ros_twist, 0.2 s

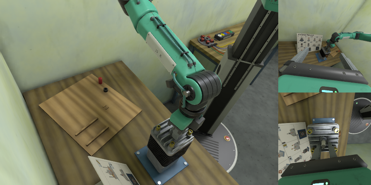R 521 -279 233, -1 0 -100, -87 50 1, 24. L 558 102 519, 18 -92 -34, -91 -29 29, 110. Camera 889 -359 754, -68 -12 -72, -29 95 11

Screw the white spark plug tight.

right_twist: {linear: {x: -0.056, y: -0.042, z: -0.001}, angular: {x: 0.00, y: 0.00, z: 0.00}}
right_gripper: {position: 0.024}
left_twist: {linear: {x: 0.000, y: 0.001, z: 0.000}, angular: {x: 0.00, y: 0.00, z: 0.00}}
left_gripper: {position: 0.110}
